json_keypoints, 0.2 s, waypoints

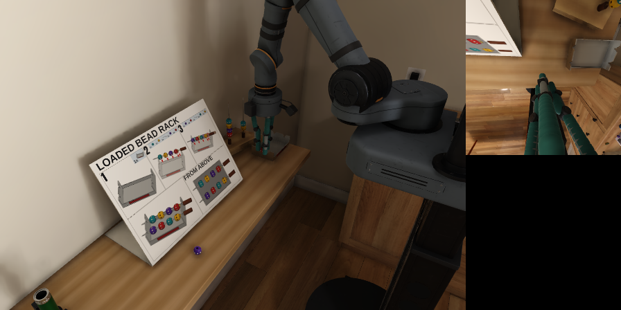R 441 36 111, -1 0 -100, 69 -73 0, 19. Base. Camera 17 854 724, 45 -68 -57, -84 -54 -2
{"arm": {"points": [441.7, 35.5, 230.7, 427.5, 49.9, 110.8, 454.6, 21.3, 110.6]}, "base": [0.0, 0.0, 0.000]}

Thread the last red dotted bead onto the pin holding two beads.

{"arm": {"points": [475.3, 8.0, 264.4, 463.1, 20.3, 144.5, 486.2, -4.2, 144.3]}}
